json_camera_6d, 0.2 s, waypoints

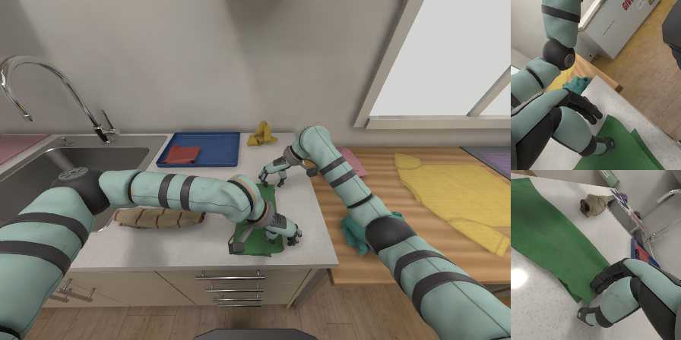R 59 49 586, 0 73 68, -100 -5 6, 33, tips 12 17 104, 18 62 105, 4 62 105. L 68 185 442, 4 69 72, -100 0 5, 31, tips 13 -17 104, 18 -61 105, 4 -61 105. Base. Head 0 35. Camera 1364, 0 -73 -68
{"right": {"position": [0.059, 0.049, 0.586], "rotation": [-0.077, 0.678, -0.731, -0.997, -0.053, 0.055], "gripper": 0.033, "thumb": [0.012, 0.017, 0.104], "index": [0.018, 0.062, 0.105], "middle": [0.004, 0.062, 0.105]}, "left": {"position": [0.068, 0.185, 0.442], "rotation": [-0.034, 0.723, -0.690, -0.999, 0.002, 0.051], "gripper": 0.031, "thumb": [0.013, -0.017, 0.104], "index": [0.018, -0.061, 0.105], "middle": [0.004, -0.061, 0.105]}, "base": [0.000, 0.000, 0.000], "head": [0.000, 0.611]}

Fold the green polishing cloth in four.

{"right": {"position": [0.059, 0.052, 0.588], "rotation": [-0.077, 0.678, -0.731, -0.997, -0.054, 0.056], "gripper": 0.032, "thumb": [0.013, 0.017, 0.104], "index": [0.018, 0.062, 0.105], "middle": [0.004, 0.061, 0.105]}, "left": {"position": [0.068, 0.188, 0.445], "rotation": [-0.034, 0.723, -0.690, -0.999, 0.004, 0.053], "gripper": 0.031, "thumb": [0.013, -0.017, 0.104], "index": [0.018, -0.061, 0.105], "middle": [0.004, -0.062, 0.105]}, "base": [0.000, 0.000, 0.000], "head": [0.001, 0.611]}
